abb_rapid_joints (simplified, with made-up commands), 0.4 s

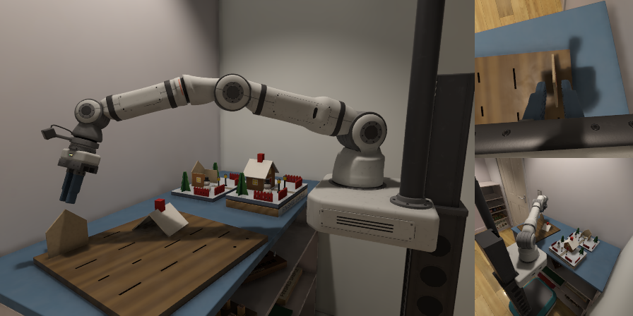R joints -34 69 36 19 61 -55, 696 507 158, 5 37 -93, 99 -14 0, 20. Torso joints 601. Base. Camera -17 958 387, 45 -88 -17, -89 -45 0
MoveAbsJ [-34.2,68.7,35.8,18.7,61.4,-54.7], v10, fine, tool0;
g_MoveTo 20.2;
Set_torso [601.4];
Set_base [0.0,0.0,0.0];

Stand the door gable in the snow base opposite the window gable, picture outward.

MoveAbsJ [-34.1,70.2,36.9,19.1,59.0,-55.7], v80, fine, tool0;
